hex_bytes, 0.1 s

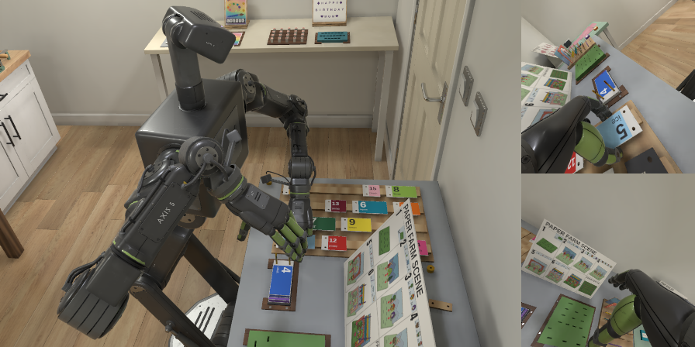R -28 649 601, 0 100 0, 96 0 -30, 96, tips 15 -12 123, 21 106 124, 4 106 125, -13 107 122, -28 104 102. L 28 1048 971, 1 100 -2, 13 1 99, 57, tips 15 -10 125, 24 -84 126, 6 -82 126, -10 -40 66, -21 -39 59. Base. Camera 1069, -5 63 78, 100 7 0

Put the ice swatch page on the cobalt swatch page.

80080080080080080000080080080080080080080080080080080080080080080080080080080080080090A8027FA7F38007F27F38008008008017FF7F37FC8017F2800800800
